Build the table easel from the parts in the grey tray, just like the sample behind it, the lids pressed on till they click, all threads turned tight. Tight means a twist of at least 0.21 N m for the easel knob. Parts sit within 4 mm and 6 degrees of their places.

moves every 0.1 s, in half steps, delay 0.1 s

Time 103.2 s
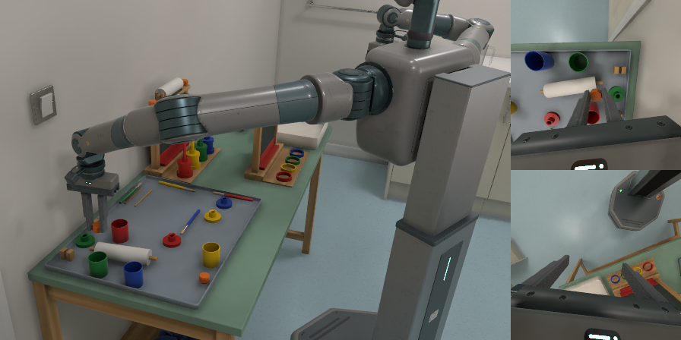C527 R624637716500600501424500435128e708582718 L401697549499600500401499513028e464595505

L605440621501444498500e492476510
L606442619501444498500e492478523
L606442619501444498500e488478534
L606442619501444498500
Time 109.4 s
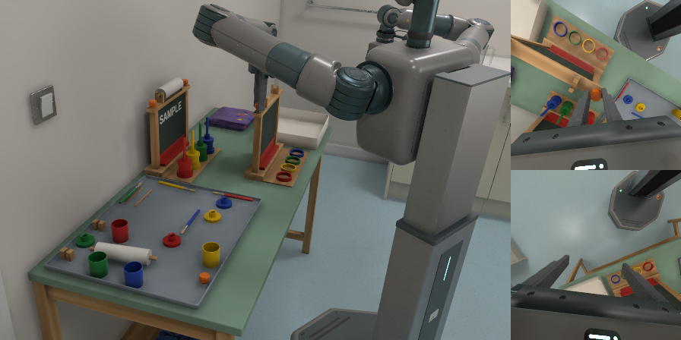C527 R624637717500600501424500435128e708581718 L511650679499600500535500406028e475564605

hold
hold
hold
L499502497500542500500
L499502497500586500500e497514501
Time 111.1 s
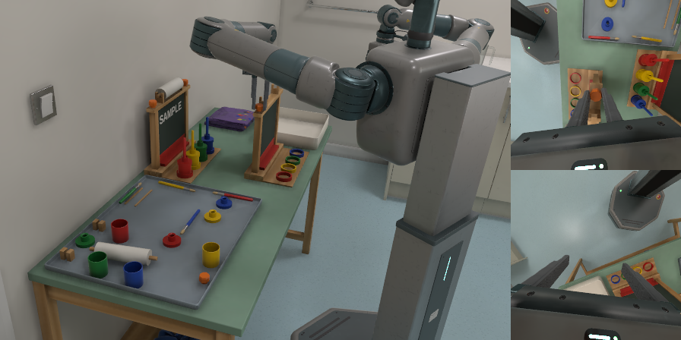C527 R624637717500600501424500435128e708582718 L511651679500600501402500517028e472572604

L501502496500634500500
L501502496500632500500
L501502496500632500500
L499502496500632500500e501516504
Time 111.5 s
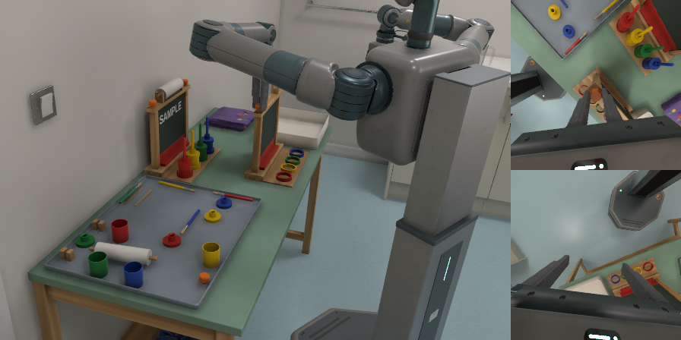C527 R624637717500600501424500435128e708582718 L511651679500600500442500581028e472575604

L499502496500632500500
L499502496498632499500
L499502496498634499500
L499502496498634499500e502516507
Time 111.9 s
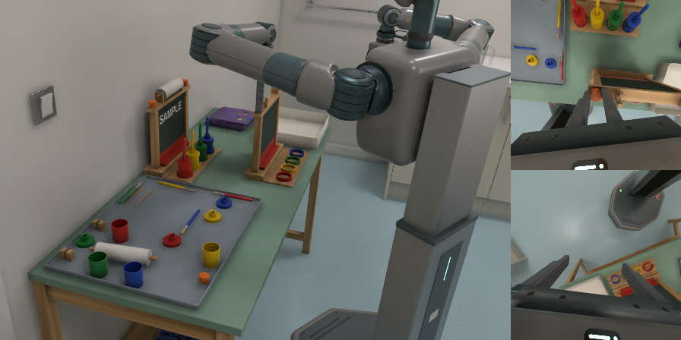C527 R624637717500600500424500435128e708582718 L511651679501600500514500599028e472577604

L499500496500634500500
L499500496500632500500e504508508
L499500496500632500500
L499500497500632500500
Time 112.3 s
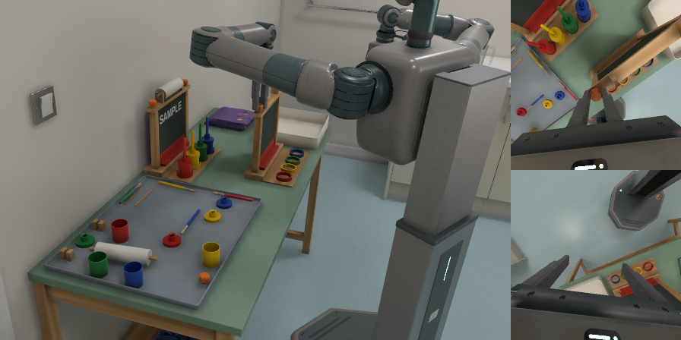C527 R624637717500600501424500435128e708581718 L511651679500600499580500560028e472579604

L499500497500632500500e502508505
L499500497500626500500
L499500496500590500500
hold
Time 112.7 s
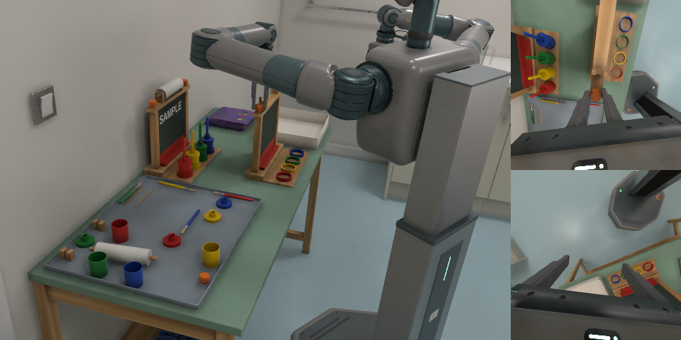C527 R624637717500600500424500435128e708582718 L511651679500600499599500488028e472580604

hold
hold
hold
L501500498500500500513
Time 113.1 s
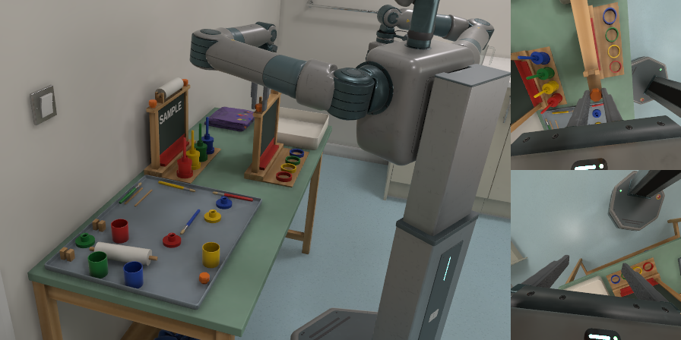C527 R624637717500600501424500435128e708581718 L511651679500600499595500468028e471581604

hold
hold
hold
L499496496500492500500
L499496496500454500500
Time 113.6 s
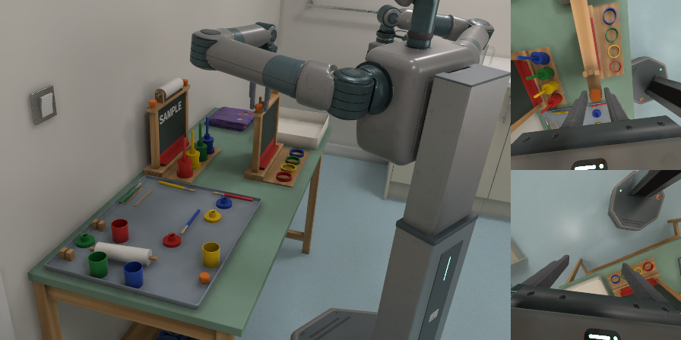C527 R624637717500600500424500435128e708582718 L511651679500600499595500468041e472581604

L499498496500408500500e504494506
L499498497500372500500
L501498498500360500500
L501498498500356500500e503490503
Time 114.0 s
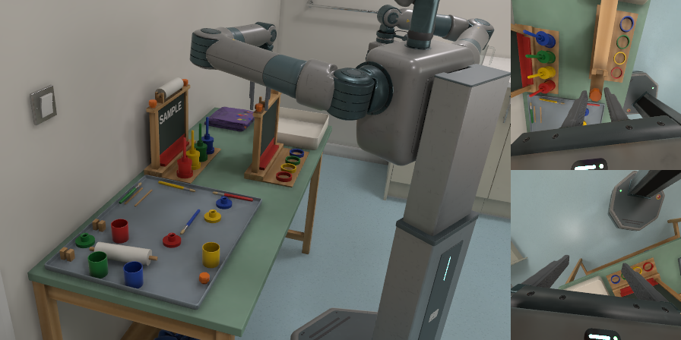C527 R624637717500600501424500435128e708582718 L511651679500600499600500509041e472580604

L501498496500356500500
L499498496500356500500
L501498496500356500500e502490501
L499498497500356500500
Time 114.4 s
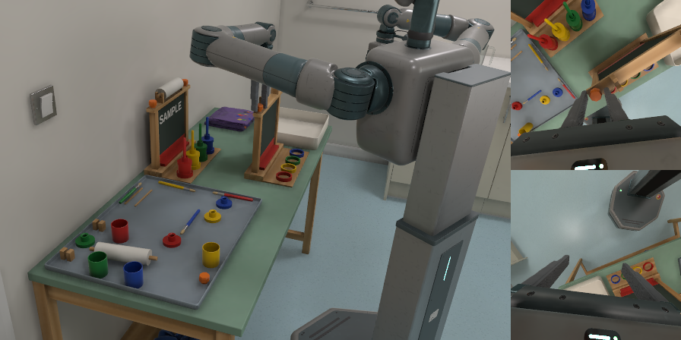C527 R624637717500600501424500435128e708581718 L511651679501600499559500580041e472578604

L499498497500356500500
L501498498500356500500e502490501
L501498498500356500500
L501498498500356500500
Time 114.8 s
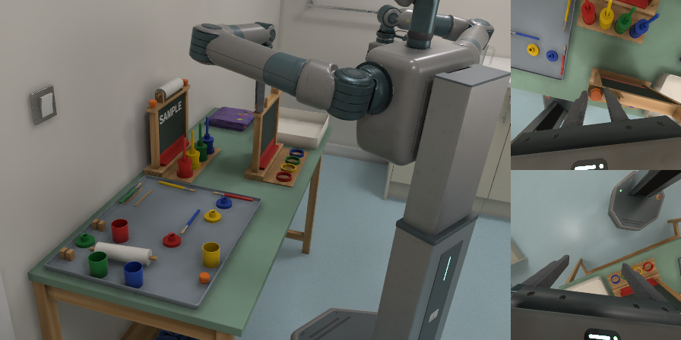C527 R624637717500600500424500435128e708582718 L511651679501600500479500598041e472577604

L499498496500356500500e504484501
L499498496500356500500
L499498497500356500500
L501498498500356500500e505486504
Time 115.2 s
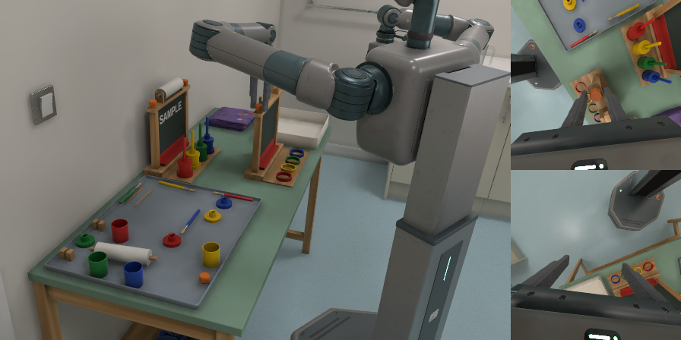C527 R624637717500600500424500435128e708582718 L511651679501600501413500549041e472574603

L499498497500356500500
L499498497500356500500e507480505
L499500496500356500500
L501498496500356500500
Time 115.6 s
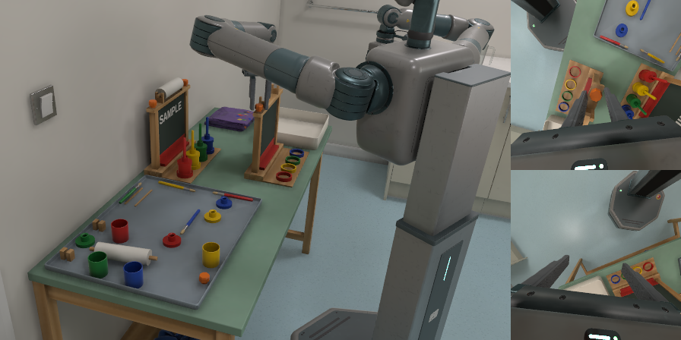C527 R624637717500600501424500435128e708581718 L511651679500600501405500468041e473571604

L501498496500356500500e509480505
L501498498503356499500
L499498497502356501500
L499498496500356500500e509482505
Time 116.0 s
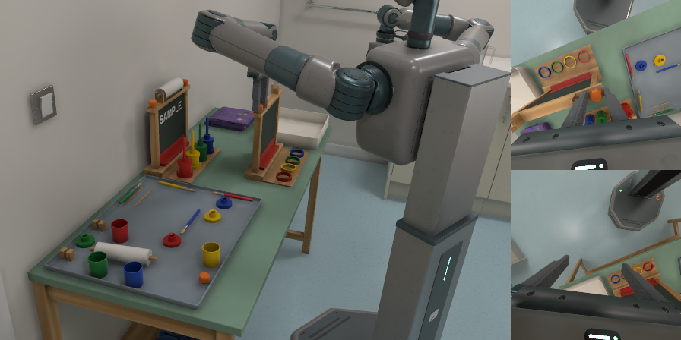C527 R624637717500600500424500435128e708582718 L511651679499600500461500408041e474567604

L499498496500364500500
L499498496500402500500
L499498496500448500460
hold
